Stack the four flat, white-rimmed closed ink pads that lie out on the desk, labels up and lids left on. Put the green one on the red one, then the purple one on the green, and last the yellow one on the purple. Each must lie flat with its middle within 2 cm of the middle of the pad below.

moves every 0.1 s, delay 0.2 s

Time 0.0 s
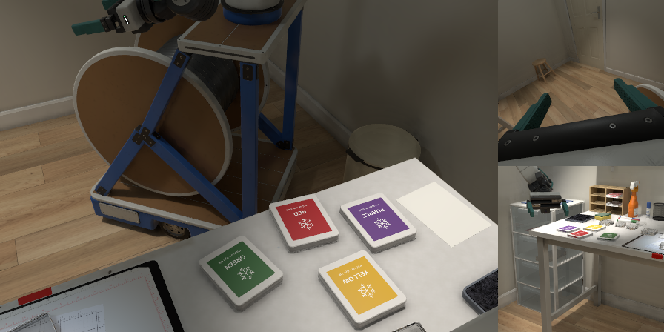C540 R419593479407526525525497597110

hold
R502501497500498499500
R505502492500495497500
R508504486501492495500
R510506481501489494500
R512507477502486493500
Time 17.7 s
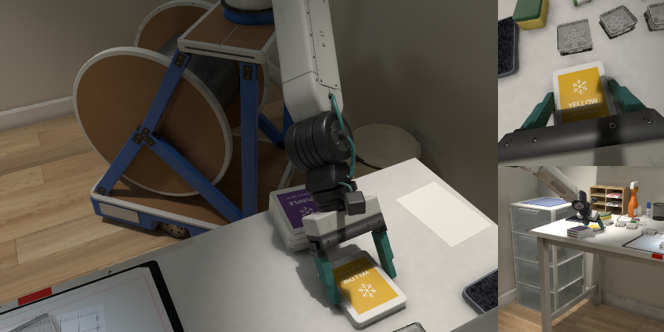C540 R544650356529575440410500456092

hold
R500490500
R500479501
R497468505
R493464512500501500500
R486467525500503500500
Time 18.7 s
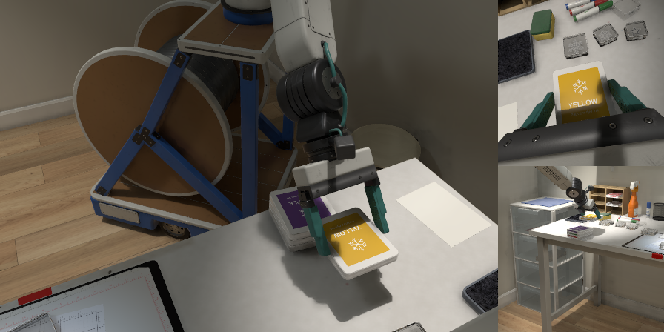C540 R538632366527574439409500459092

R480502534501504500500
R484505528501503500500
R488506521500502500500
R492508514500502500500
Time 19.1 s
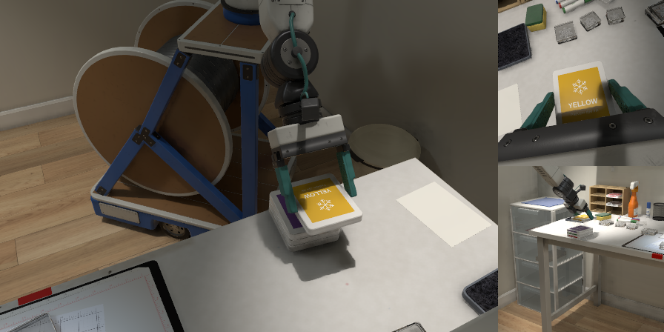C540 R528630383523574437406500466092

R495507508
R498504504
hold
hold
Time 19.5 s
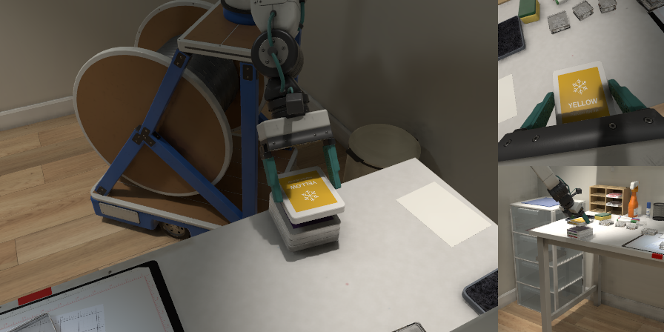C540 R524633390521574436405500469092

hold
R500508500
R500515500
R500513500
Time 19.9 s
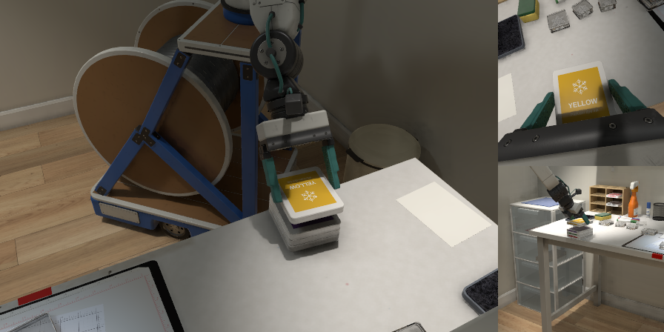C540 R524634390521574436405500469092

R500508500
R500505500
hold
hold
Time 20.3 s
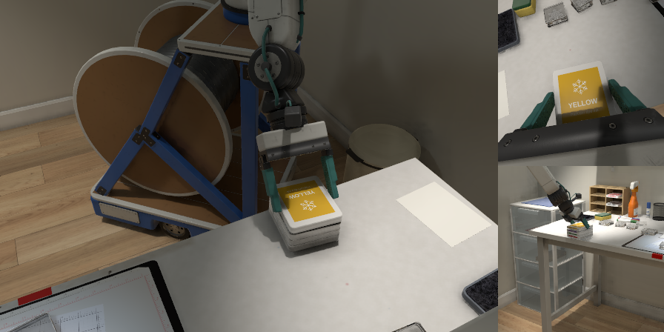C540 R524640390521574436405500469092

R500500501
hold
R500500500
R500500500500500500517
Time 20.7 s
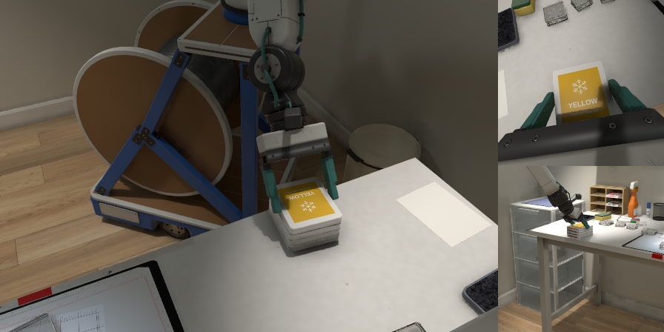C540 R524640390521574436405500469092

hold
R500500500
hold
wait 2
R500498500
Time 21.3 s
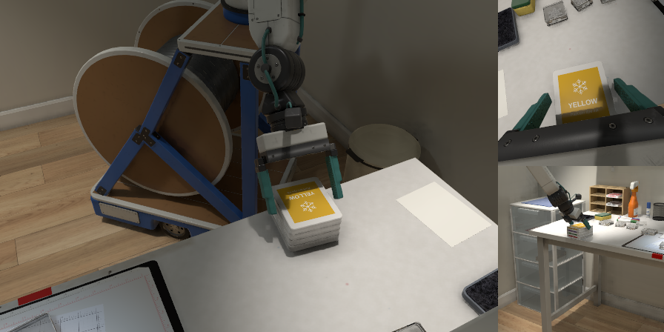C540 R524640390521574436405500469109

R499490502
R498480504
R497470510
R495465516
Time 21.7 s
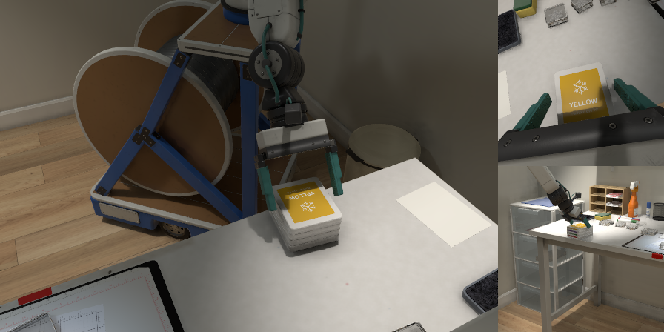C540 R524637391521574436405500469109

R493463522
R492466525
R492472523
R494481518
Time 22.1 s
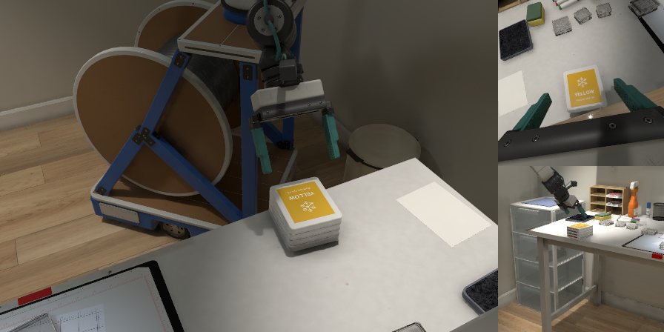C540 R521621399521574436405500469109

R497491510
hold
R500500500
hold
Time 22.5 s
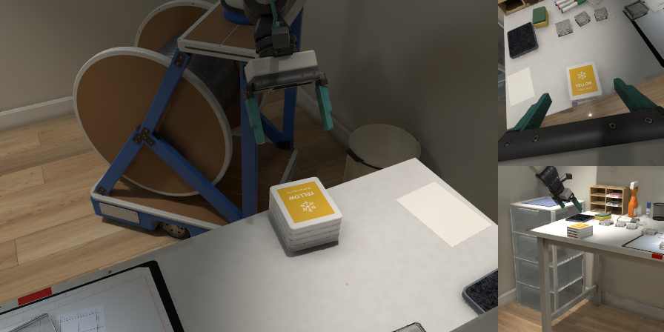C540 R519614405521574436405500469109

hold
hold
hold
hold
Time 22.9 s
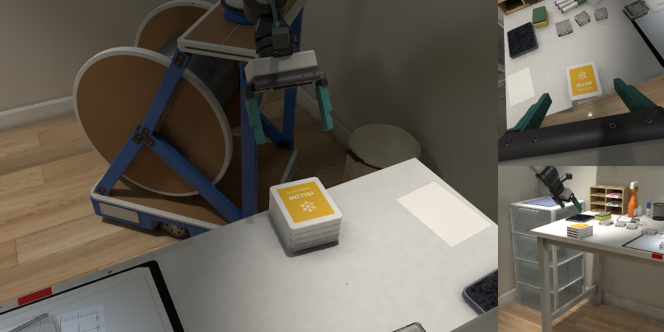C540 R519614405521574436405500469109

hold
hold
hold
hold
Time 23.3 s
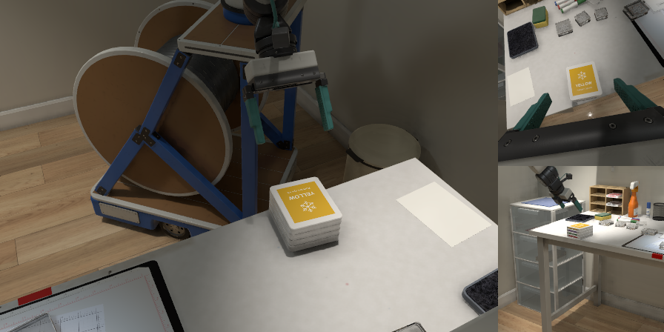C540 R519614405521574436405500469109

done
